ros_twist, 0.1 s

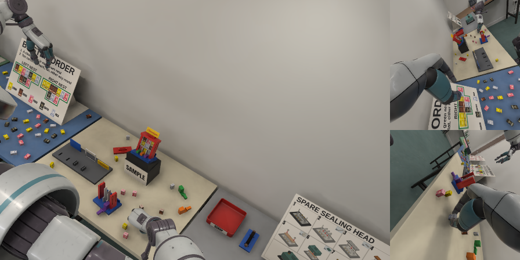R 466 -217 27, 49 5 -87, 6 99 9, 2, tips 21 41 153, 24 73 155, 9 54 86. L 674 564 328, -1 0 -100, -26 96 0, 16, tips 22 -32 153, 23 -84 154, 9 -54 93. Base. Camera -224 -643 1274, 69 30 -66, 53 -83 17

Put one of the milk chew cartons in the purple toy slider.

right_twist: {linear: {x: -0.004, y: -0.001, z: 0.034}, angular: {x: 0.00, y: 0.00, z: 0.00}}
right_gripper: {position: 0.000}
right_thumb: {thumb_x: 0.000, thumb_y: 0.000, thumb_z: 0.000}
right_index: {index_x: 0.000, index_y: 0.000, index_z: 0.000}
right_middle: {middle_x: 0.000, middle_y: 0.000, middle_z: 0.000}
left_twist: {linear: {x: 0.000, y: 0.000, z: 0.000}, angular: {x: 0.00, y: 0.00, z: 0.00}}
left_gripper: {position: 0.017}
left_thumb: {thumb_x: 0.000, thumb_y: 0.000, thumb_z: 0.000}
left_index: {index_x: 0.000, index_y: 0.000, index_z: 0.000}
left_middle: {middle_x: 0.000, middle_y: 0.000, middle_z: 0.000}
cmd_vel: {linear: {x: 0.000, y: 0.000}, angular: {z: 0.00}}
